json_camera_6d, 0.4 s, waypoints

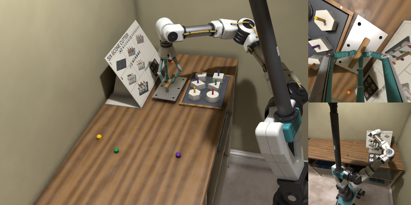R 74 -107 1851, 8 80 59, -93 -15 32, 10, tips 0 -18 198, 5 7 196, -5 7 196. Base. Camera 1074, -7 -80 -59
{"arm": {"position": [0.074, -0.107, 1.851], "rotation": [-0.348, 0.576, -0.739, -0.934, -0.148, 0.325], "gripper": 0.010, "thumb": [0.000, -0.018, 0.198], "index": [0.005, 0.007, 0.196], "middle": [-0.005, 0.007, 0.196]}, "base": [0.000, 0.000, 0.000]}

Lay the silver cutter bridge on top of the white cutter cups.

{"arm": {"position": [0.138, -0.166, 1.801], "rotation": [-0.319, 0.579, -0.751, -0.945, -0.130, 0.301], "gripper": 0.018, "thumb": [0.000, 0.010, 0.188], "index": [-0.009, -0.015, 0.186], "middle": [0.009, -0.015, 0.186]}, "base": [0.000, 0.000, 0.000]}
